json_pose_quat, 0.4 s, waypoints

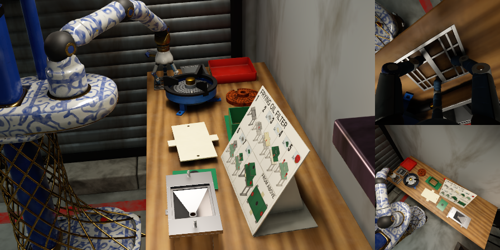R 412 502 20, -1 0 -100, 87 49 -1, 63, tips 0 -40 147, 34 20 147, -34 20 146. Base. Camera 432 -1622 939, 3 87 -49, 100 -7 -6
{"arm": {"position": [0.412, 0.502, 0.020], "rotation": [0.006, -0.503, -0.864, 0.002], "gripper": 0.063, "thumb": [0.000, -0.040, 0.147], "index": [0.034, 0.020, 0.147], "middle": [-0.034, 0.020, 0.146]}, "base": [0.000, 0.000, 0.000]}

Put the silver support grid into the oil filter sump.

{"arm": {"position": [0.412, 0.502, 0.018], "rotation": [0.006, -0.503, -0.864, 0.001], "gripper": 0.058, "thumb": [0.000, -0.035, 0.147], "middle": [-0.030, 0.018, 0.147]}}
